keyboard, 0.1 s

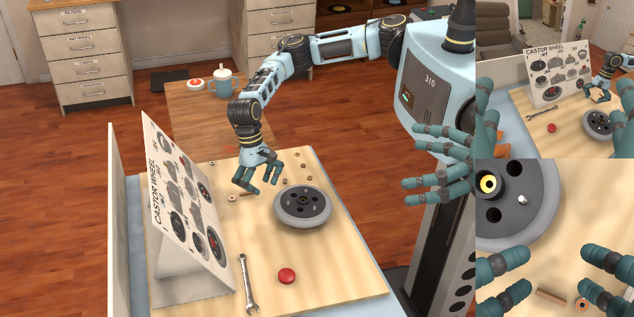R 27 856 955, 18 95 -26, -79 -2 -61, 40, tips 19 -27 111, 19 29 114, -19 29 114, -19 -29 114. L 267 497 606, -88 28 38, 36 -11 92, 112, tips 19 66 131, 19 -66 131, -19 -66 131, -19 66 131. Base. Camera 942, -3 62 79, 100 4 0

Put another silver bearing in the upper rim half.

R> a13 f4 w5 i1 q7 j2 x4
